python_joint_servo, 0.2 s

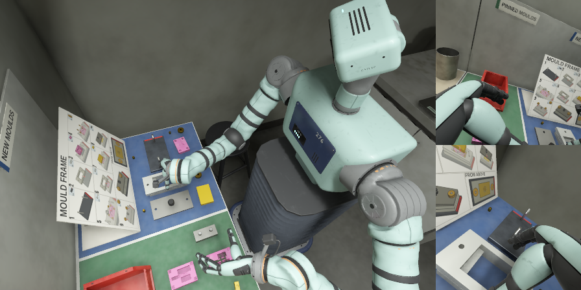R joints 38 -1 -16 86 33 -155 170, 522 -169 860, 24 0 -97, 1 -100 1, 81, tips 13 -10 103, 18 89 104, 3 90 105. L joints 13 54 -9 136 64 -62 113, 438 166 1028, 21 -87 -44, -94 -30 15, 81, tips 13 10 103, 18 -89 104, 3 -89 105. Torso joints 265. Base. Camera 512 307 1682, -23 -54 -81, -94 34 4
right.servo_j([0.658, -0.016, -0.284, 1.499, 0.571, -2.702, 2.975])
right.gripper.move(0.081)
right.move_thumb(0.013, -0.010, 0.103)
right.move_index(0.018, 0.089, 0.104)
right.move_middle(0.003, 0.090, 0.105)
left.servo_j([0.231, 0.941, -0.156, 2.370, 1.119, -1.074, 1.972])
left.gripper.move(0.081)
left.move_thumb(0.013, 0.010, 0.103)
left.move_index(0.018, -0.089, 0.104)
left.move_middle(0.003, -0.089, 0.105)
torso.move(0.265)
base.move(0.000, 0.000, 0.000)

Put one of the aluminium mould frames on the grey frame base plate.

right.servo_j([0.652, -0.012, -0.291, 1.449, 0.491, -2.584, 2.915])
right.move_thumb(0.013, -0.008, 0.104)
right.move_index(0.018, 0.087, 0.105)
right.move_middle(0.003, 0.087, 0.105)
left.servo_j([0.230, 0.940, -0.156, 2.370, 1.118, -1.073, 1.970])
